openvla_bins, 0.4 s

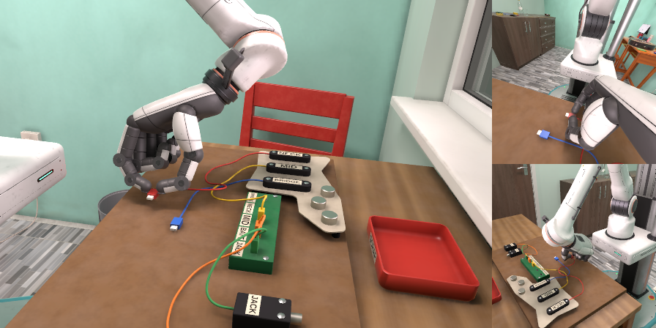R -150 47 643, -14 99 -2, -98 -13 14, 0, tips 24 50 156, 26 79 158, 9 63 94, -14 59 84, -31 58 76. Base. Camera 1106, 6 -92 -40

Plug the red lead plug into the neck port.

124 137 132 120 122 127 1 127 129 127 128 128 128 128 128 128 128 128 128 128 128 128 128 128 128
